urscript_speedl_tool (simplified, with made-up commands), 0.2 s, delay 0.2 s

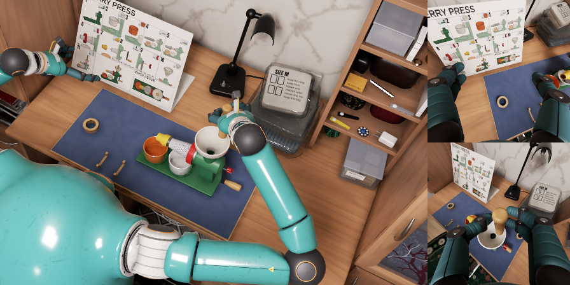R 122 1046 772, -14 61 78, 98 -4 21, 20, tips 0 -18 145, 12 21 146, -12 18 146. L -302 1158 1000, 57 61 54, 69 0 -73, 118, tips 0 68 145, 12 -67 147, -12 -67 147. Base. Camera 1442, 7 84 54, 100 -8 0

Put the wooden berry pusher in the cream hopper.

right: speedl(in_tool([-0.004, -0.009, 0.005, 0.00, 0.00, 0.00]), a=5)
right: rq_move(245)
right: set_thumb([0.000, 0.000, 0.000])
right: set_index([0.000, 0.000, 0.000])
right: set_middle([0.000, 0.000, 0.000])
left: speedl(in_tool([0.000, 0.000, 0.000, 0.00, 0.00, 0.00]), a=5)
left: rq_move(15)
left: set_thumb([0.000, 0.000, 0.000])
left: set_index([0.000, 0.000, 0.000])
left: set_middle([0.000, 0.000, 0.000])
set_base([0.000, 0.000, 0.00])
